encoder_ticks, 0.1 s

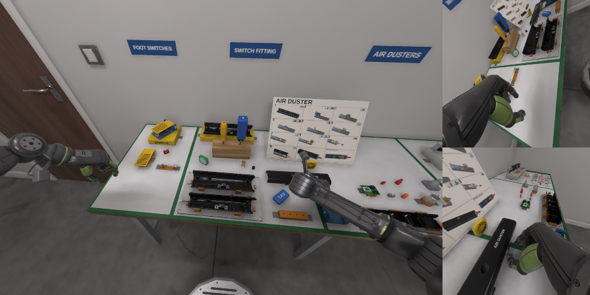R joints 40 45 -65 99 10 -97 152, 509 -332 32, 50 -3 -86, -5 -100 1, 17, tips 15 25 124, 15 70 126, 6 43 74, -10 40 66, -21 39 60. L joints 32 85 -43 91 116 -56 -57, 421 442 141, 0 0 -100, -65 76 0, 18, tips 15 -24 124, 15 -70 125, 6 -43 74, -10 -40 66, -22 -39 60. Torso joints 464. Base. Camera 104 7 636, 71 5 -70, 7 -100 0
2501,2557,1305,3173,2165,941,3777,17,15,25,124,15,70,126,6,43,74,-10,40,66,-21,39,60,2414,3010,1559,3081,3367,1414,1397,18,15,-24,124,15,-70,125,6,-43,74,-10,-40,66,-22,-39,60,464,0,0,2048

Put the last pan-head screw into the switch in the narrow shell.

2501,2557,1305,3173,2165,941,3777,27,15,16,126,15,80,127,6,43,73,-10,40,66,-21,39,60,2414,3010,1559,3081,3367,1414,1397,18,15,-23,124,15,-70,125,6,-43,74,-10,-40,66,-22,-39,60,464,0,0,2048
